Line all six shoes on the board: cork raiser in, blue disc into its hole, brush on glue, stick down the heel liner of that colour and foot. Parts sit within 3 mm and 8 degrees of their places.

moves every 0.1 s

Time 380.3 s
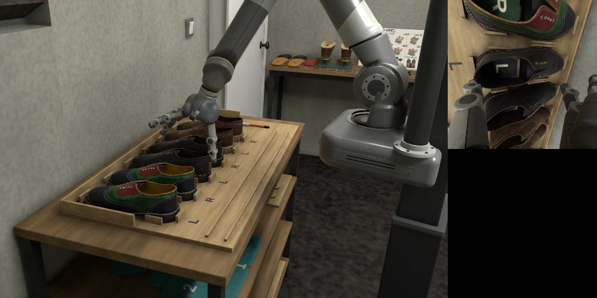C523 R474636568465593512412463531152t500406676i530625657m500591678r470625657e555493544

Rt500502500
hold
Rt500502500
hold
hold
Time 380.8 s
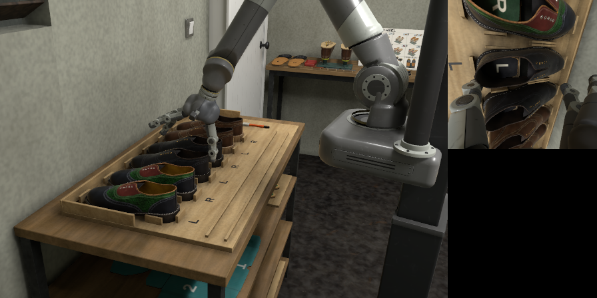C523 R474637568465593512412463531152t500408676i530625657m500591678r470625657e555493544

R503491502
R505482504
R503475503500500499500t500499500
R498473501499500497500t500504500m500496500
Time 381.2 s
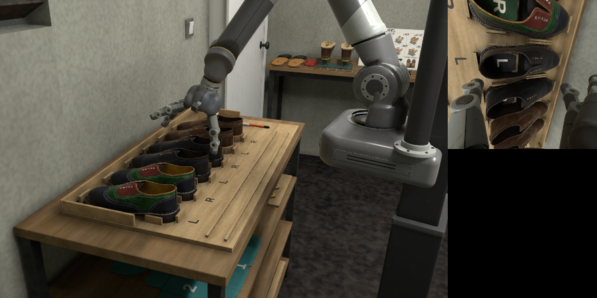C523 R475628569465593512412463530152t500408676i530625657m500591678r470625657e560489544

R491482499498500495500t500505500m500495500
R488493497497500493500m500495500
R484503495497500493500t500504500m500496500
R480507494498500495500t500504500m500495500
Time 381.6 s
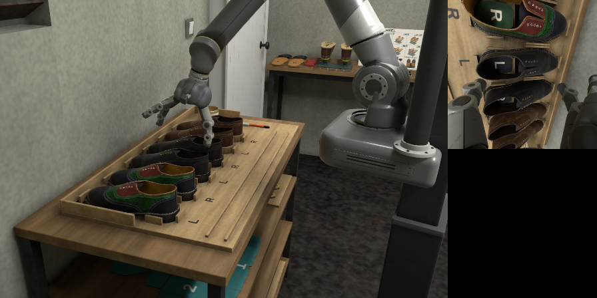C523 R469626568474596509409473532146t500414676i530625657m500584678r470625657e559491547

R481511494499500497500e479514507
R485515495500500498500t500501501i500499501m500496501r500499501
R492522497500500499500t500501500i500500501m500499500r500501500
R497526498i500499501m500496501r500499501
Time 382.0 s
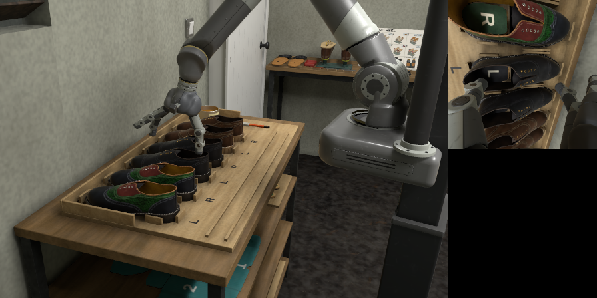C523 R464634566478597508408476532140t500416677i530625657m500580679r470625657e550497549

R501522499t500506501i500494505m500490502r500495504
R504515499t500501500i500499500m500499500r500499500
R505511499t500499499i500505496m500504499r500504496
R504509498t500498499i500503497r500505496
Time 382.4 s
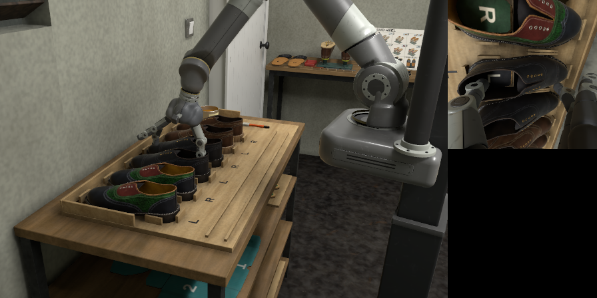C523 R465641565477597508408476532137t500418677i530620661m500578679r470620662e547500549

R503506499i500503497r500505496
R502502499i500505496r500505496
R502500499
R502500499
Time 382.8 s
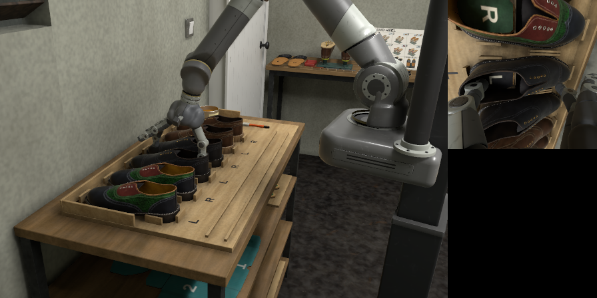C523 R466642565477597508408476532139t500418676i530622660m500580679r470624657e546500549

R502500500
R502500500
hold
hold
R501500500
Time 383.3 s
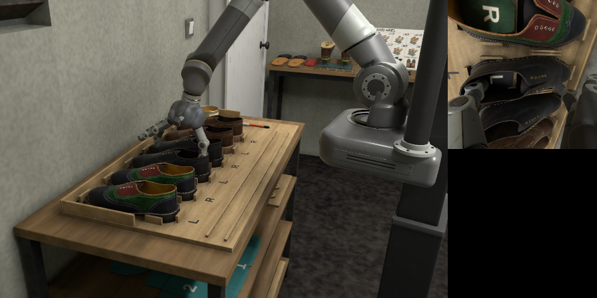C523 R467642565477597508408476532139t500418676i530623659m500580679r470625657e546500549

hold
hold
hold
Rt500499499
hold
Rt500499500
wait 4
Rt500501500
hold
R500499501
hold
